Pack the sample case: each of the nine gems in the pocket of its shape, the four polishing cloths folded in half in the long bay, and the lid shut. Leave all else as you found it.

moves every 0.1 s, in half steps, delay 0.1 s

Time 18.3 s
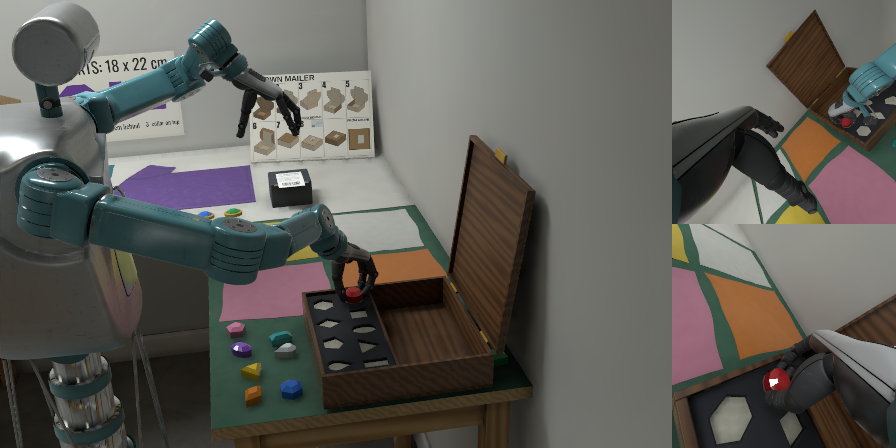C524 R500706618500600500579500562032t515522624i521569625m504569625e452640538 L458627656500600500400500501096t515512623i521394624m504394625e404610716

R500506500
R500504500
R500506500
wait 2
R500504500
R500502500
R498500500
hold
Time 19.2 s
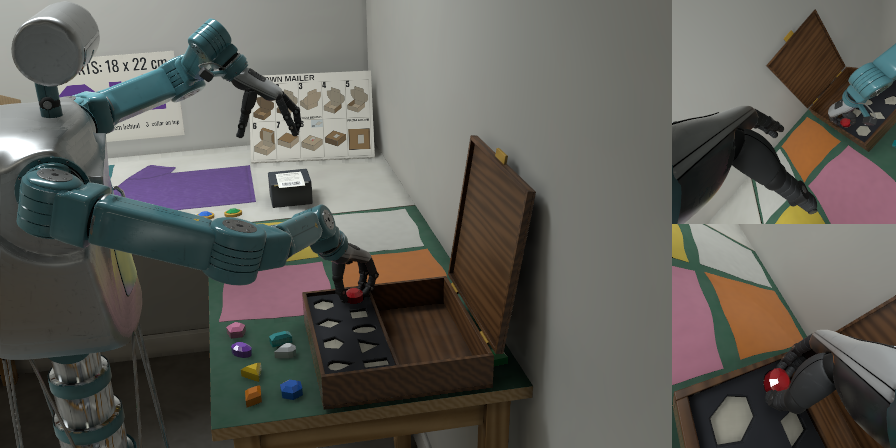C524 R500706619500600500579500562032t515522624i521569625m504569625e452640539 L458627656500600500400500501096t515512623i521394624m504394625e404610716

hold
R500502502
hold
hold
R500504500
hold
R500506500
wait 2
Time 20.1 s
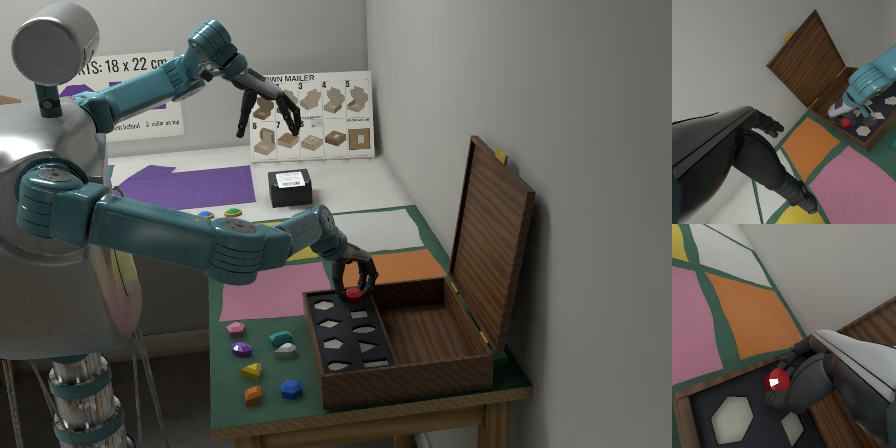C524 R500706619500600500579500562032t515522624i521569625m504569625e452641539 L458627656500600500400500501096t515512623i521394624m504394625e404610716

R498502500
R498500500
R500498500
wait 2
Rt500508498i500495499m500497499
Rt500503500i500498500m500499500
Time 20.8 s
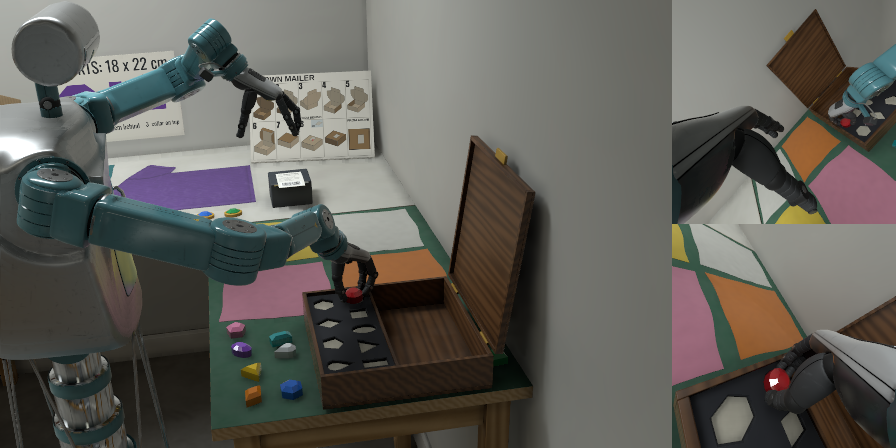C524 R500706619500600500579500562032t515522624i521569625m504569625e452640539 L458627656500600500400500501096t515512623i521394624m504394625e404610716

Rt500499500i500501500m500501500
Rt500499500i500501500m500502500
Rt500499500i500502500m500502500
R500502500t500498500i500503500m500503500
Rt500497500i500503500m500503500
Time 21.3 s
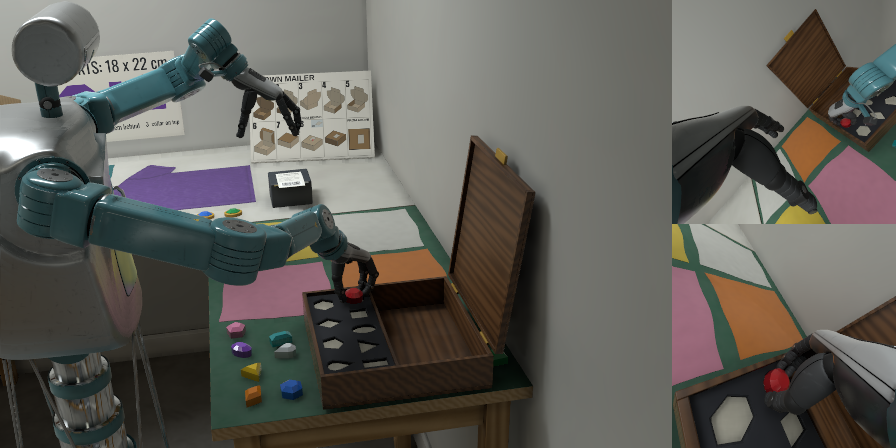C524 R500706619500600500579500562037t515519624i521571625m504571625e452640539 L458627656500600500400500501096t515512623i521394624m504394625e404610716

Rt500498500
Rm500503500
Rm500503500
hold
Rm500504501
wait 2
R502496500m500504501
R502494500
R502486500m500504501
R498482500i500501500m500503500
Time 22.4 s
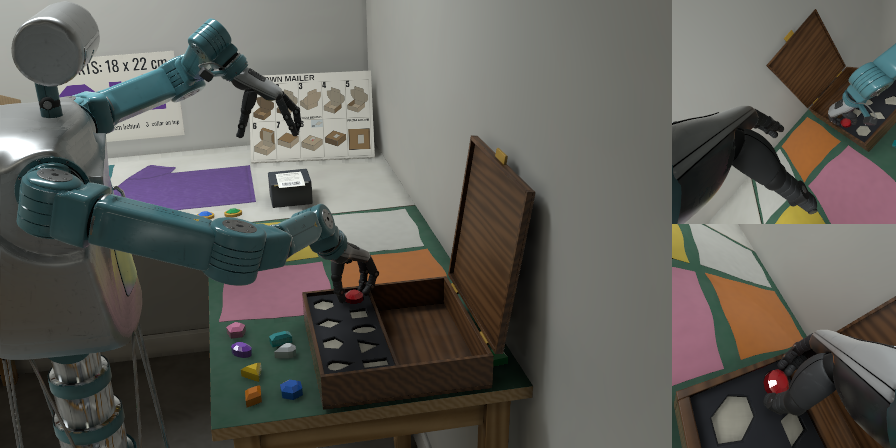C524 R500706619500600500579500562041t515518624i521573625m504574625e452640539 L458627656500600500400500501096t515512623i521394624m504394625e404610716

R495478497500498500500m500501500
R487478493t500501500i500501500m500499500
R476480488500494500500i500501500m500499500e503482476
R463482483500492500500
R449486480500490502500
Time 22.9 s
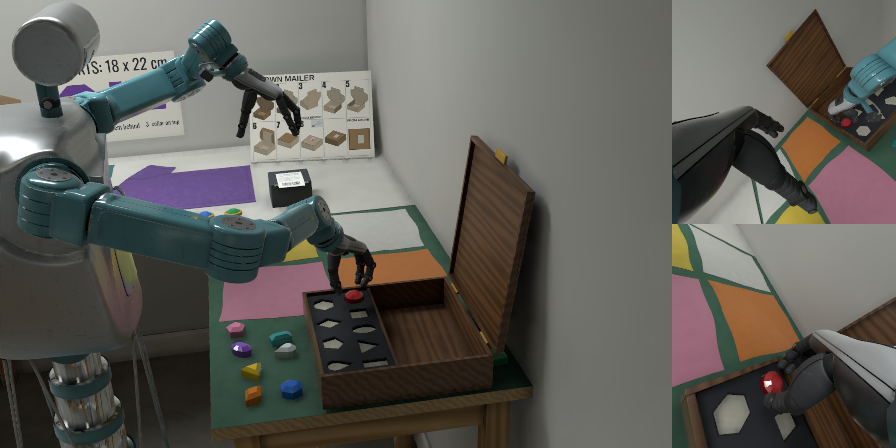C524 R497700617500600500577499563042t515518624i521575625m504576626e452637535 L458627656500600500400500501096t515512623i521394624m504394625e404610716

R442490476500488502500
R434494473500486500500
R427500469500486500500
R424502466498486502500
R422504466500484502500e484496453
